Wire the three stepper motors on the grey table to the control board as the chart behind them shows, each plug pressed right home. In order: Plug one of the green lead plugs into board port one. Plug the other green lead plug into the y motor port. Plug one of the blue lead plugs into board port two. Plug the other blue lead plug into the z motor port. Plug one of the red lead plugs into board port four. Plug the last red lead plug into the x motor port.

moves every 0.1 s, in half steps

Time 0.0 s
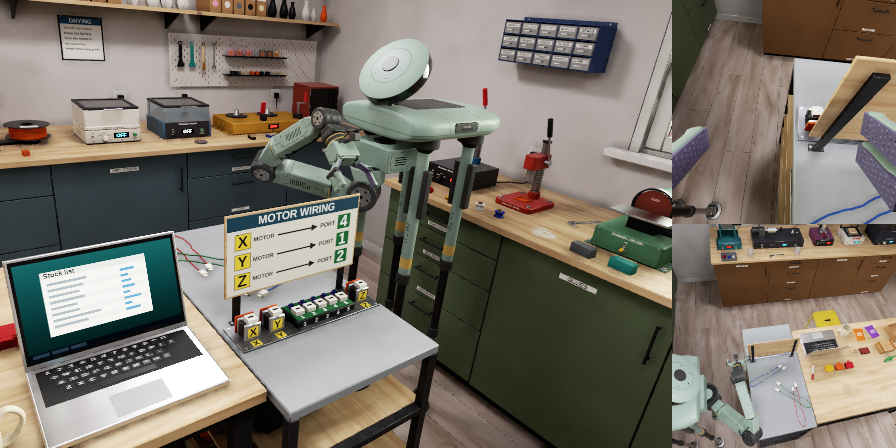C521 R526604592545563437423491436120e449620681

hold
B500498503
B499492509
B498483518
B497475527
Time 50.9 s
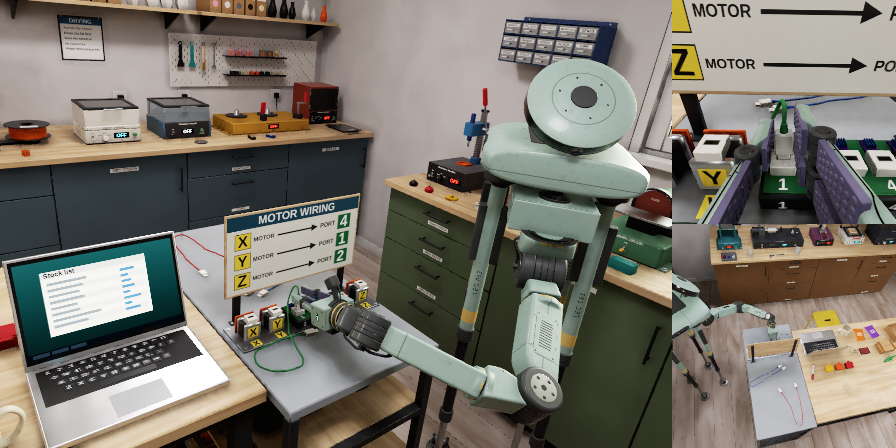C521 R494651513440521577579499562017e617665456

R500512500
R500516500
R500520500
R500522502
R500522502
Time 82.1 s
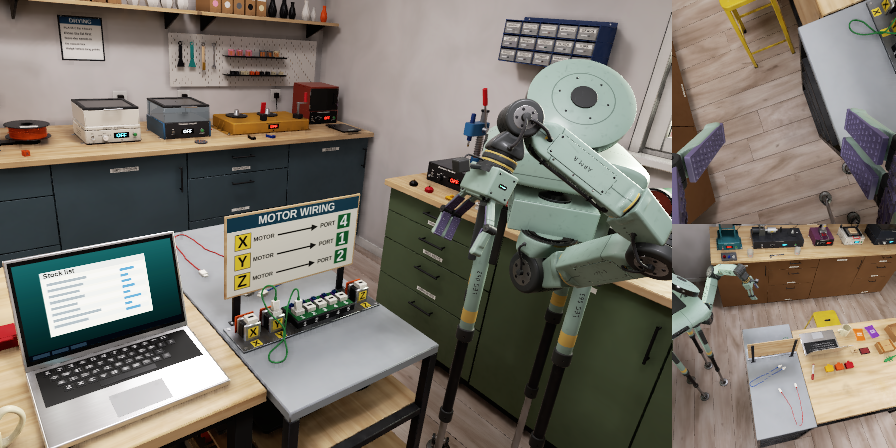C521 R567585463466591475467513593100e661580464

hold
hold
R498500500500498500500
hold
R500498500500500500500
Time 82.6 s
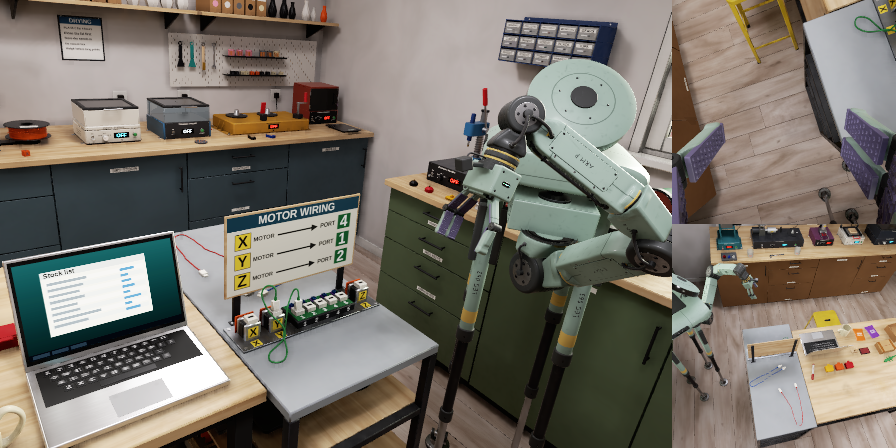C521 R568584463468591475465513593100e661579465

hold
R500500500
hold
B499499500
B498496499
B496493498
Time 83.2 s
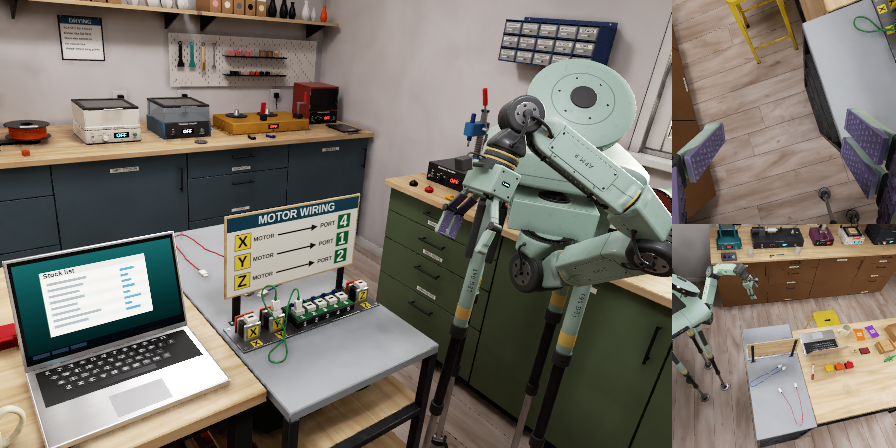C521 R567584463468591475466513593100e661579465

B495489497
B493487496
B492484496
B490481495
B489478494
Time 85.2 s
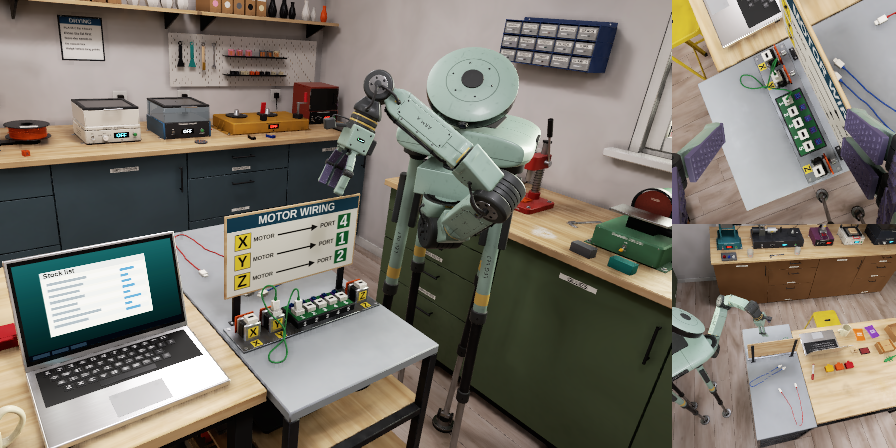C521 R504584530465591479477513596100e597579521

B475452487
B476453487
B475453488
B475453488
B475453488
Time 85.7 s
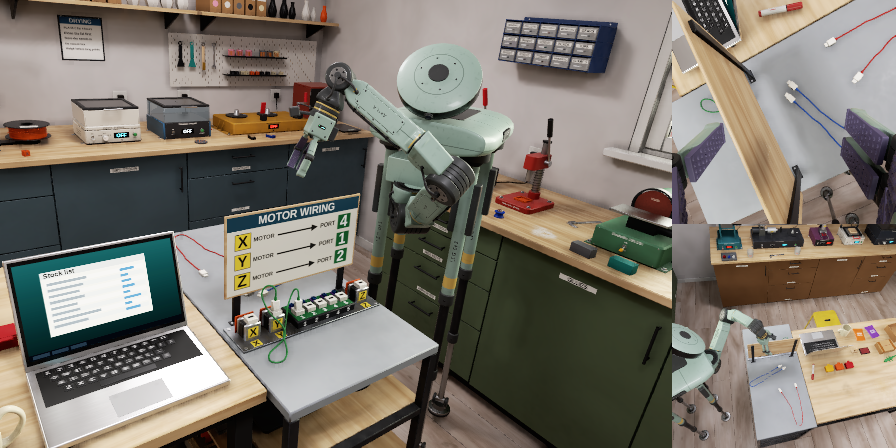C521 R482584558464591481482513597100e575579544

B477454488
B477455488
B477456488
B477458488
B478458488
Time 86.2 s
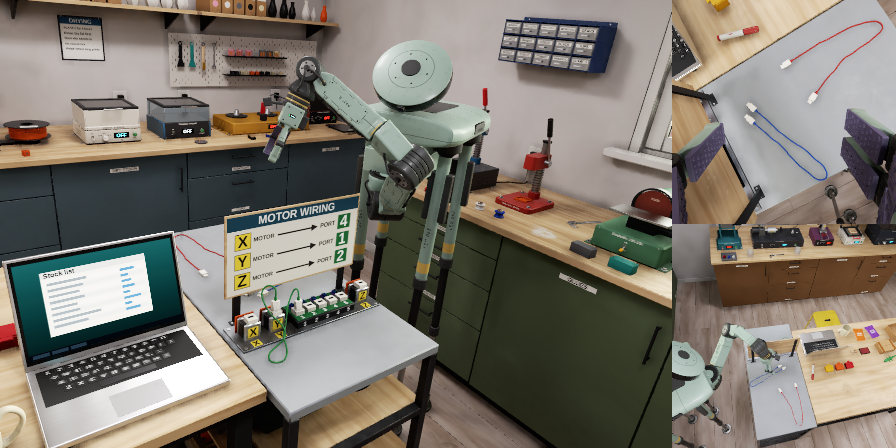C521 R463584585463591482486513598100e555579567

B479459489
B480460490
B480462490
B482465491
B483467491
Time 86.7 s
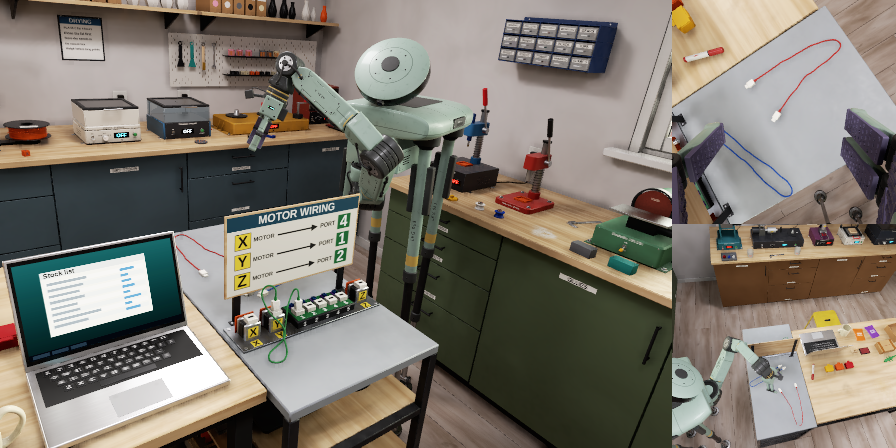C521 R447584609462591484490513599100e538579588

B484470492
B485471492
B487474493
B488476494
B489479495
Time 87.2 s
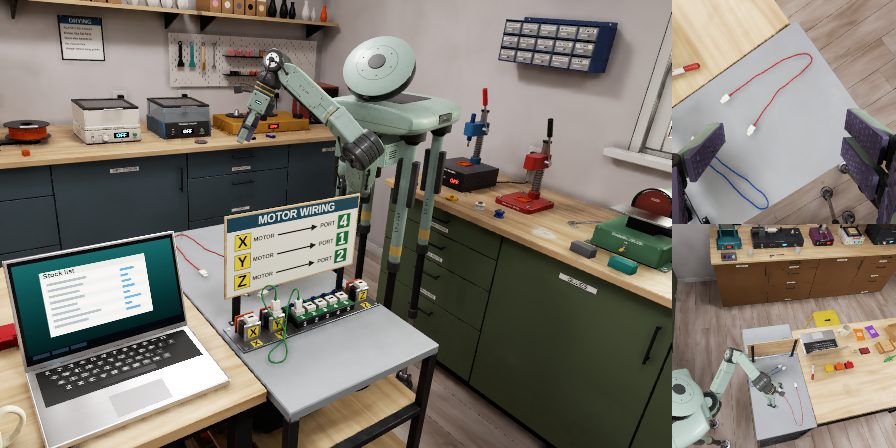C521 R436584626462591485492513599100e526579602

B491482495
B492485496
B493488496
B495491497
B497493498
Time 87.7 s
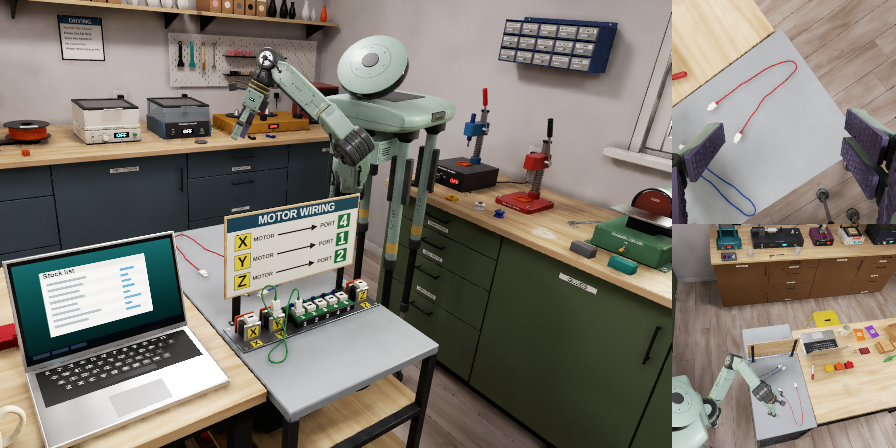C521 R431584636462591485494513599100e521579610

hold
hold
hold
R507512483501512496475
R511526467501524492500
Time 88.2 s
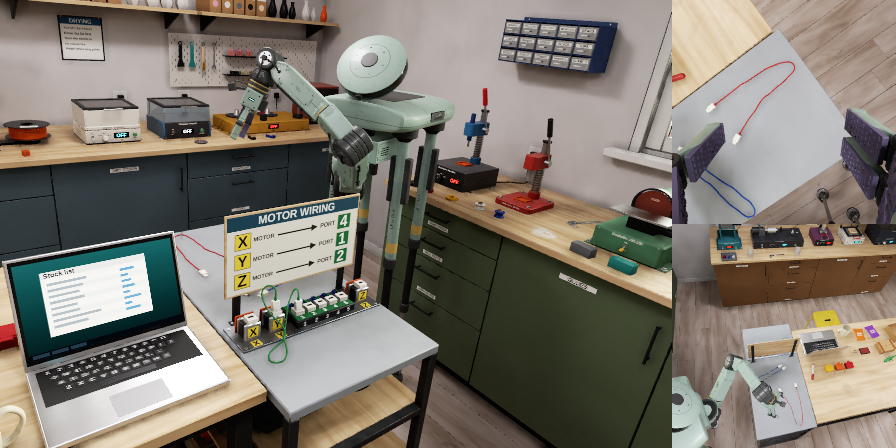C521 R431585635462592486497514599099e520580610

R515538454501532492500
R517540450501534490500
R519540450501536490500
R519540450502536488500e515538480
R520542448500536488500e524524489
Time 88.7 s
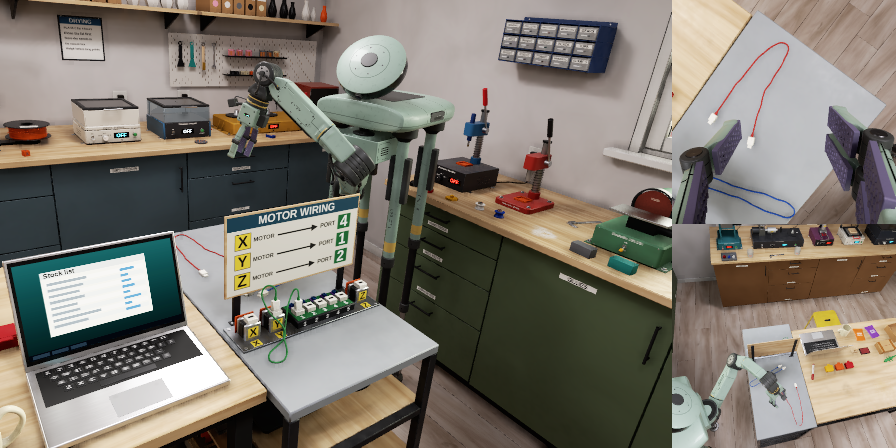C521 R435595623468595499528511595075e523593603

R520542448498536488500e520522491
R520542448497536490500e521516493
R518542448497536490500e521512495
R517538450497536490500e522500501
R517540450497536490500e516504500
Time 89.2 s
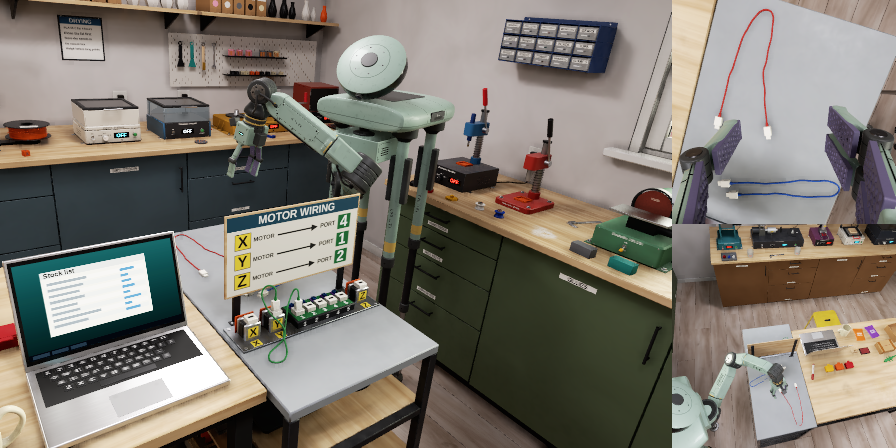C521 R440606609478597506559508580075e528596602

R517540450495536491500e512506498
R518540448495536491500e514502500
R520538448493536491500e510504499
R520540448493536491500e510502501
R517540450493536493500e512498502
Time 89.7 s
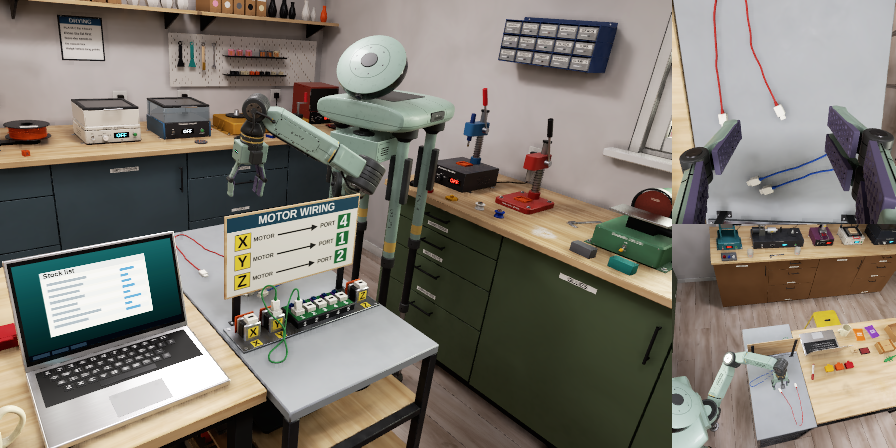C521 R444617596489599507582505556075e531597601

R518540448491536493500
R517538450491536493500
R517540450491534493500e506508499
R517540450491534495500e514496504
R519538450491536495500e512500502
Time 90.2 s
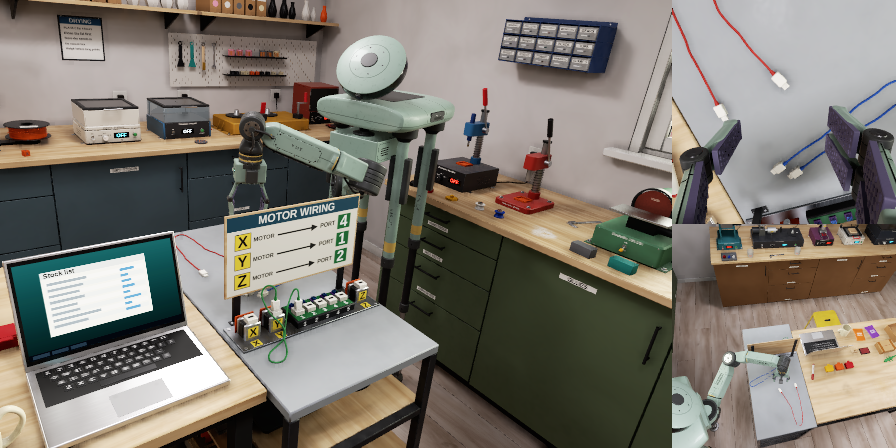C521 R449627582496600502596503527075e533599601

R520538448490536497500e511514496
R516540448490536497500e507526491
R518540448488536496500e511526492
R517540450488536496500
R518538448488536498500
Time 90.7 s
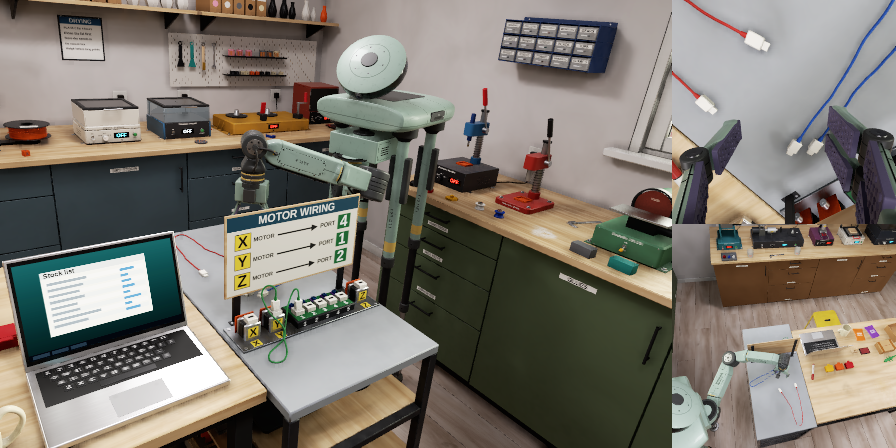C521 R454637569499600494600500494075e536604599

R518538448490536499500
R517538450490536499500
R517540450488536500500
R515536454490534501500
R514532458490530501500
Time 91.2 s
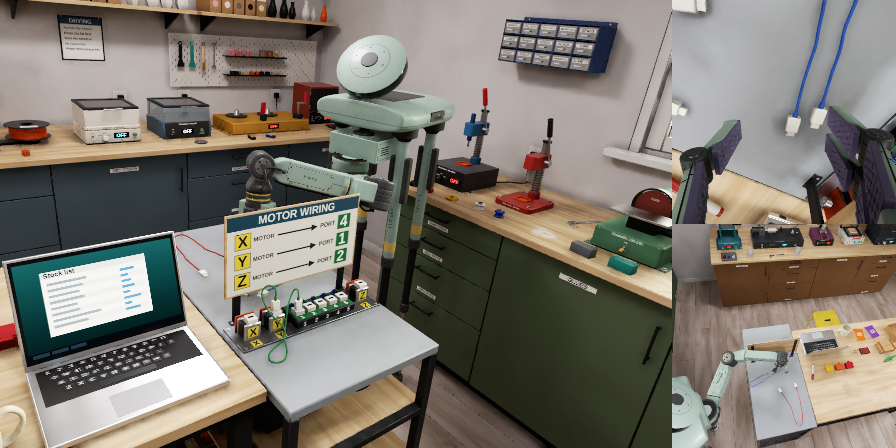C521 R458647556496599486593498462075e540610598

R511528465492524501500
R508520475494518501500
R504510486
hold
hold
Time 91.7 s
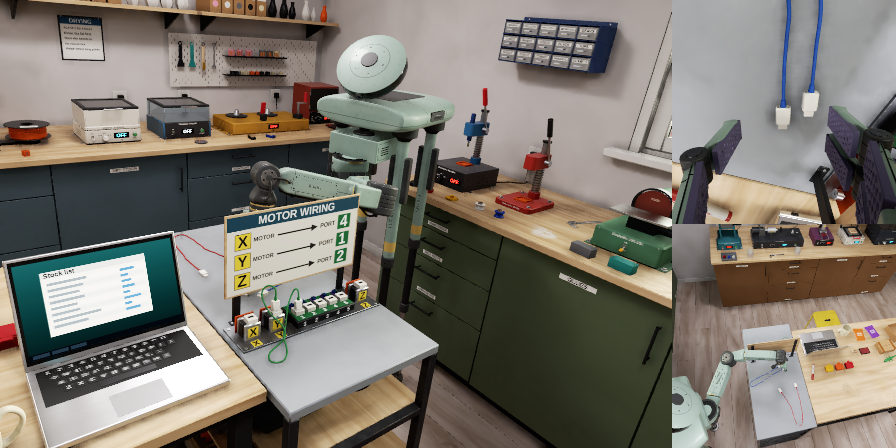C521 R460652550494598482587497450075e543614598

hold
hold
hold
R498498502
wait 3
R521518497502502500460
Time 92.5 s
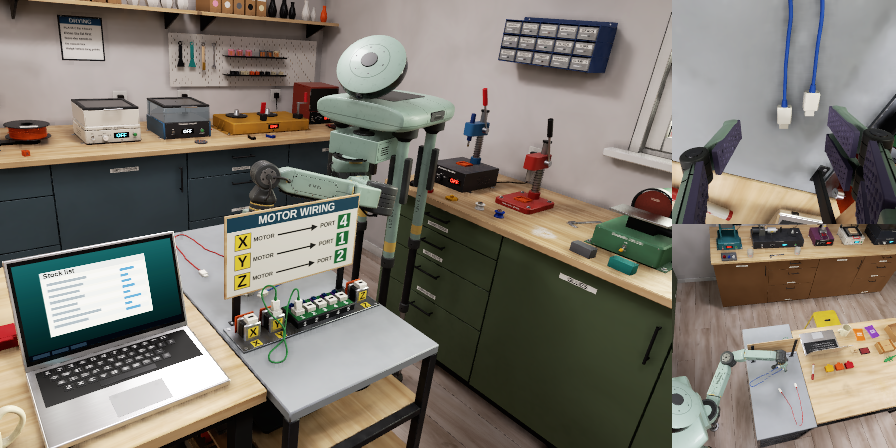C521 R459652550494598482587497450075e543613598

R539536496504504503460
R547548495503504505460
R541550496503504505460
R525542496502502502461
R509530495
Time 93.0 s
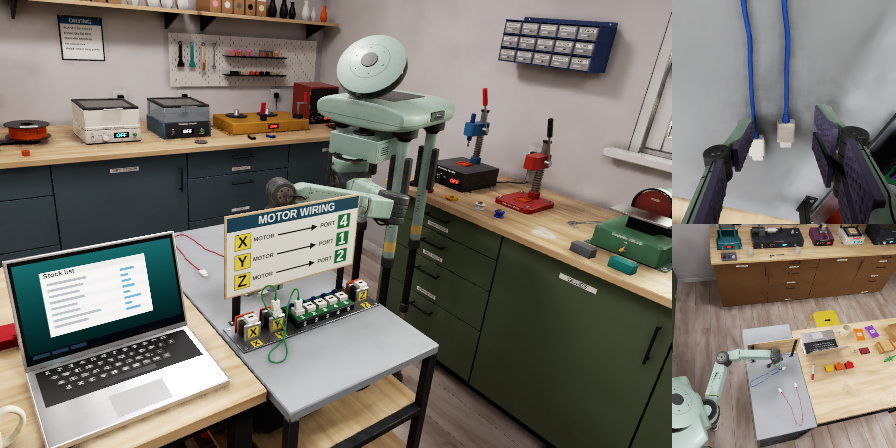C521 R469662549491598485585500448048e553621600

R501520496
R498516498
hold
hold
R500502500500500500474
